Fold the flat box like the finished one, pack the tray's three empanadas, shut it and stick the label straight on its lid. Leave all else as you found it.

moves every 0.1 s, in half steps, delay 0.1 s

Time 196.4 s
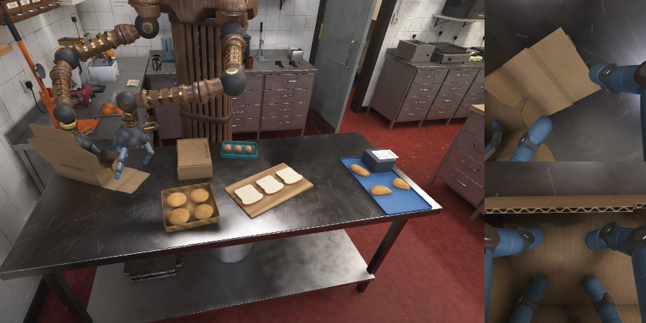C536 R310701512499600499545500411075t500453679i544501678m501547679r453500679e276598605 L386672489487599504598513488064t500549679i646500657m500465665r355500657e496586506

Ri509499503m496500502 Lt500489488
Lt500489489m500500499
Ri510498503 Lt500492498i498500502m500508496r502500502
Ri510498503 Lt500502502i499500500m500501499r499500500
Ri510498503 Lt500501498
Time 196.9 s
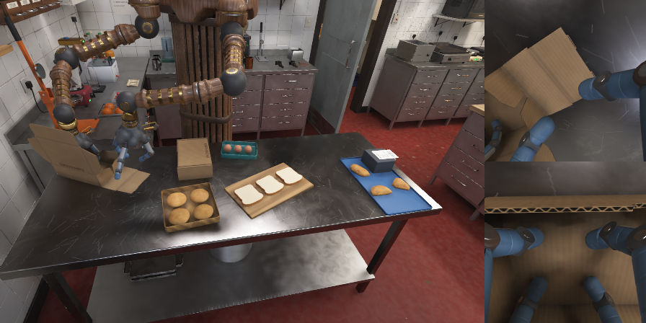C536 R311701512499600499545500411075t500453679i544501678m501546679r453500679e276598605 L386672489487599504598513488043t500533667i646500658m500470662r355500658e496586506

Rt500501501i510498503 Lt500499495i501500499m500498501
Ri511498503m495501501 Lt500494496i501500499m500508496r503500502
L499502498t500501501i504500496m500499501r501500500
Rr500501500 L499508498500502500500t500500499m500501500
L499516498500504500500i505500496m500495503r497500497
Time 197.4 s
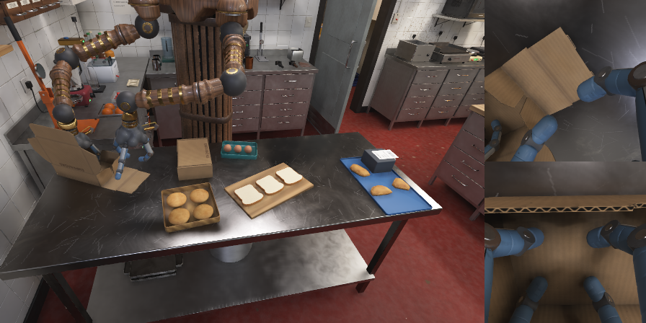C536 R310701512500600500545500411074t500453679i547501679m501547679r453500679e276598605 L386672489487599504598513488041t500533665i641500662m500472661r359500662e496586506

L497520499498504501500i503500497m500497501r497500497
L497520499498504501500i503500497r497500497
Ri509497502m495501501 L499520498500504500500i505500496r497500497
Rt500501500 L498520496500504500500i503500497r494500494
Ri508497502m494500501r500500501 L497520497500504500500
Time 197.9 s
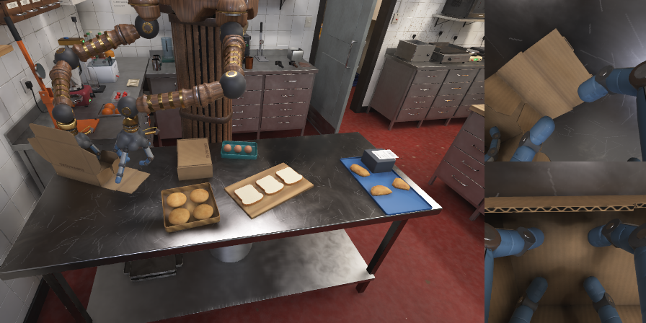C536 R310701512500600500545500411075t500453679i548500679m501547679r453500679e276598605 L386677488487599504598514483045t500532663i641500662m500468663r361500664e495589507

Ri507497503 L497520499498504501500i505500496
Ri506498503 L499520498498504501500i505500496
Ri505498503 L499518498500504500500
Ri504498503 L499518498500504500500i504500496e491502499
L499520498500504500500i502500498
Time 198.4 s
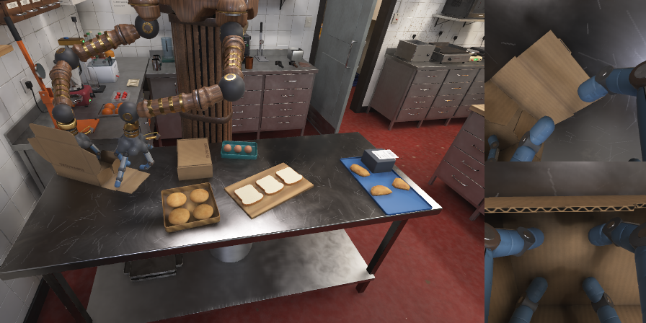C536 R310701512500600500545500411074t500453679i550500679m499546679r453500679e276598605 L386683488487599504597514479045t500532663i644500659m500468663r360500663e494592507

Ri503498503m496501502 L498520496498504501500
Rm497501502 L498520496498504501500
Ri502498503m498502502 L499520498500504500500
Rm499502501 L497520499500504500500
Ri501499502m500502501 L497518499497506499500
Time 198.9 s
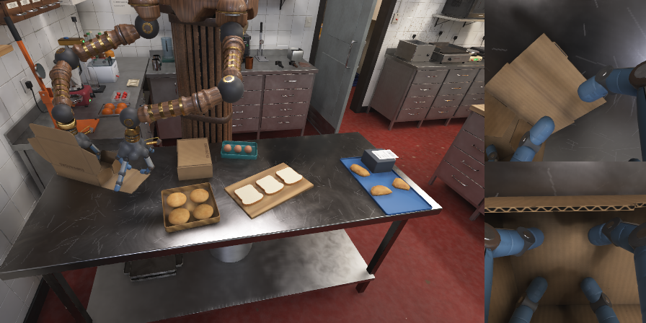C536 R310701512501600500545499411073t500453679i549499679m497546679r453500679e276599605 L386688487487599505596514475045t500532663i646500657m500468663r360500663e493594508

Rm501503501 L498518496
Ri500499502 L498520496500504500500
Rm502503501 L499518498500504500500
Ri499499502 L498510501
Rm503503501
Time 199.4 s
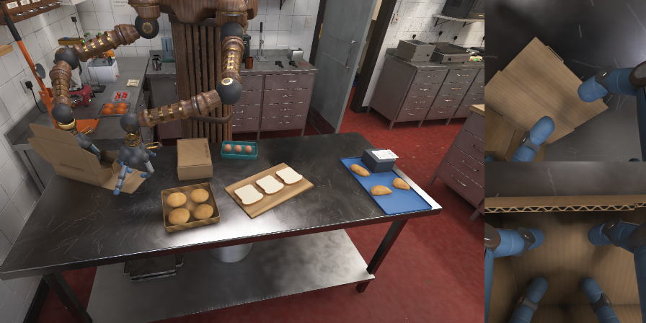C536 R310701512501600500545500411073t500453679i550500679m497546679r453500679e276599605 L386693487487599504595514471045t500532663i646500657m500468663r360500663e492596509

Ri498499501r500499501 L500502500
Rt500501500m504504501
Ri497499501
Rm505504501
Ri496499501 L500510500
Ri495499501m505504501r500498502 L502530499500502500500
L503544501e494520507
